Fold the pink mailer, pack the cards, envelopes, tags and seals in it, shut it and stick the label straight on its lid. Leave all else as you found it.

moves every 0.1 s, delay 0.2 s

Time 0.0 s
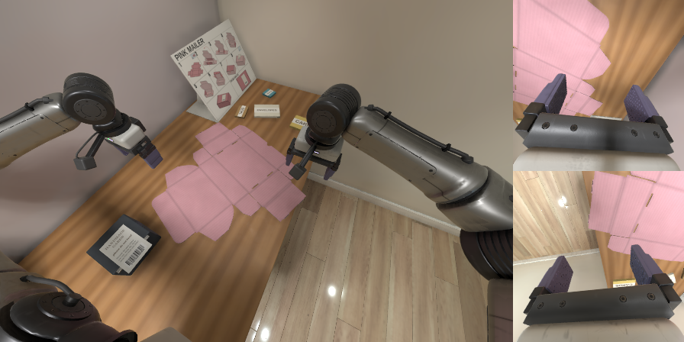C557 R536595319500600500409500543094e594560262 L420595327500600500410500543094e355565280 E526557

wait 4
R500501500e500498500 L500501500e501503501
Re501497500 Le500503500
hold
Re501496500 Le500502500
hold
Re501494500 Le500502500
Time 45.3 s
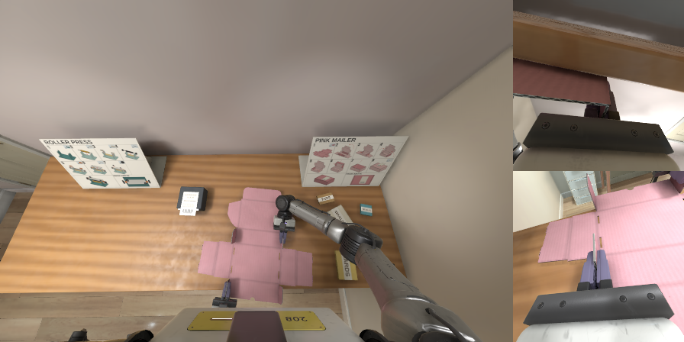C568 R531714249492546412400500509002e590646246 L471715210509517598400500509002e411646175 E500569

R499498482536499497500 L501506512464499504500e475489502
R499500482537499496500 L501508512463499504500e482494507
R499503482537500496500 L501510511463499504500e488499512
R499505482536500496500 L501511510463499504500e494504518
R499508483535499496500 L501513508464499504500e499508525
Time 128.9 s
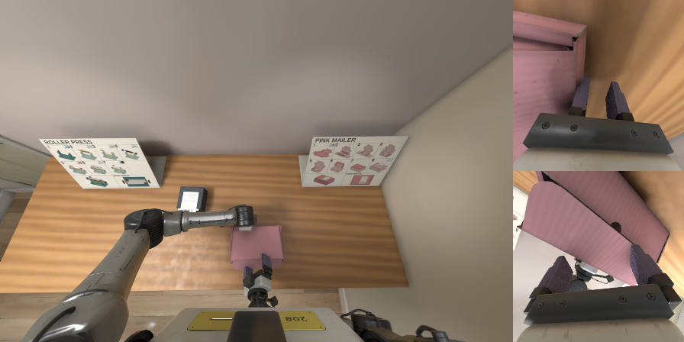C568 R502694232498565576434556449094e584653189 L490714273500600501497499600029e415638260 E500569

R501502513
hold
hold
hold
R501504501
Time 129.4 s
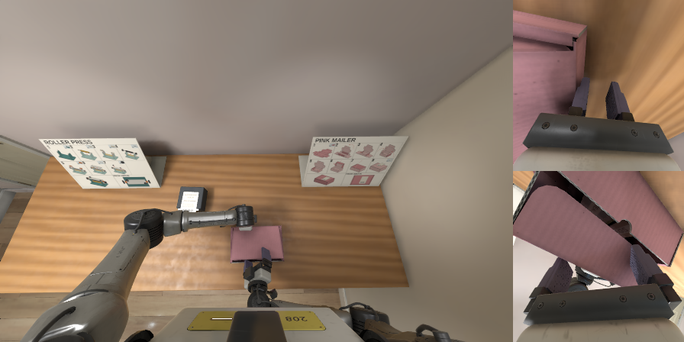C568 R502694236497565576434556450094e584654192 L490714273500600501497499600029e415638259 E500569

R501509500
R500511499
R500511497
R500511495
R500512492
R500513490
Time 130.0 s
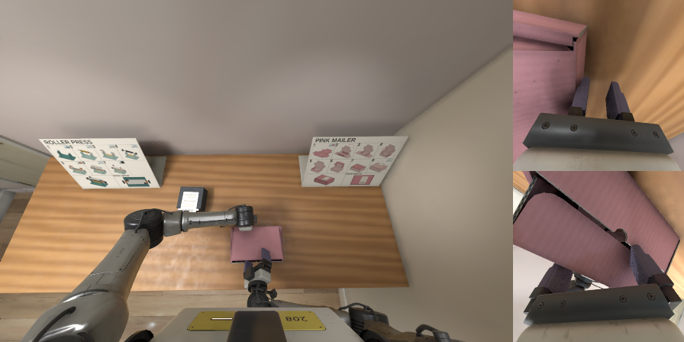C568 R502699235498564576435557450094e583654192 L490714273500600500497500600030e415639259 E500569

R501515489
R501520492
R501524495
R500521500e494503506
R500517501
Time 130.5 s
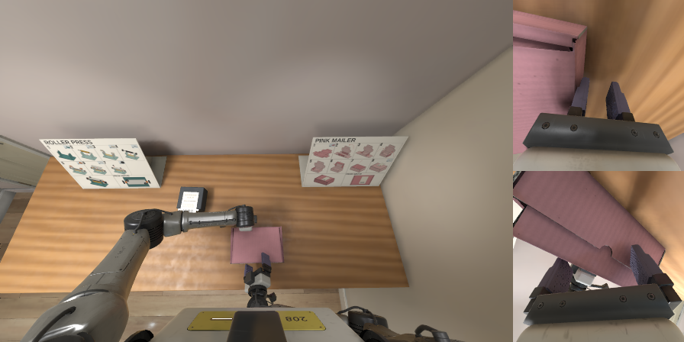C568 R502707231498564577434557451094e581654190 L490714272500600500497500600030e415639259 E500569

R501511501
hold
R500502499
hold
R500499498499500501460 L499499500
